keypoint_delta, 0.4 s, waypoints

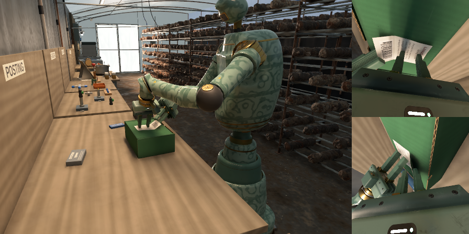R -84 344 1046, -49 44 -75, 45 86 21, 14. L -147 356 1011, -16 94 30, -91 -3 -40, 28. Base. Camera 457, 0 30 95, 100 0 0

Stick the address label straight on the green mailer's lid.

R521495521499501500499501500 L505496504489499492498503496 B500500500
